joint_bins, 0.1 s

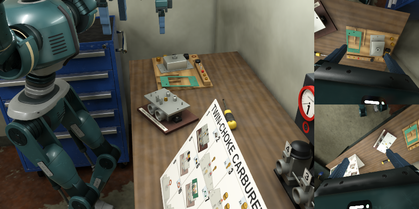R joints 148 32 -115 92 -42 98 -127, 390 -147 411, 0 0 -100, 0 100 0, 110. L joints 120 66 -103 111 -73 100 -119, 396 311 248, -1 -1 -100, -28 96 0, 110. Torso joints 418. Base. Camera 738 -925 674, -25 80 -54, 96 26 -5

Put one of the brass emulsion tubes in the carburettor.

128 128 128 128 128 128 128 255 125 129 127 122 125 127 125 255 128 128 128 128
